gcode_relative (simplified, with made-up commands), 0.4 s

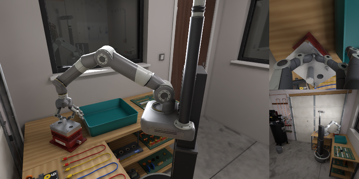R 734 39 153, 0 0 -100, -84 -54 0, 7, tips 0 -17 159, 30 108 169, 0 14 160, -30 108 169. Base. Camera 9 858 753, 24 -90 -35, -97 -25 0

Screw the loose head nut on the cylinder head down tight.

G91 G1 X0.7 Y-0.4 Z-0.1 A-0.1 B0.0 C38.3 S0.0
M100 (thumb) 0.0 7.3 -1.0
M100 (index) 0.0 15.5 -11.7
M100 (middle) 0.0 -5.6 -1.0
M100 (ring) 0.0 17.0 -12.3
